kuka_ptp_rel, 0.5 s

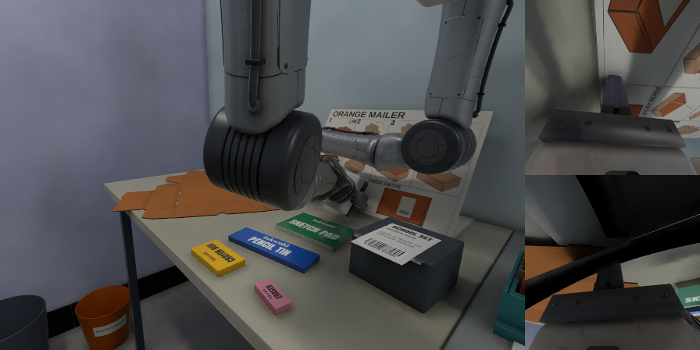R joints -2 -1 6 96 -1 -92 101, 384 -257 14, 3 -1 -100, -96 29 -3, 0. L joints 11 -6 -72 69 51 -28 31, 220 -269 30, -3 -85 -52, -17 -51 84, 0. Torso joints 497. Base. Camera -85 368 260, 70 -67 -23, -69 -72 1

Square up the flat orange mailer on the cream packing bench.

R: PTP_REL {A1 1.62, A2 0.18, A3 0.13, A4 -0.93, A5 -0.01, A6 -0.64, A7 -0.14}
L: PTP_REL {A1 -0.71, A2 -0.04, A3 0.11, A4 0.52, A5 -1.35, A6 -0.11, A7 0.67}
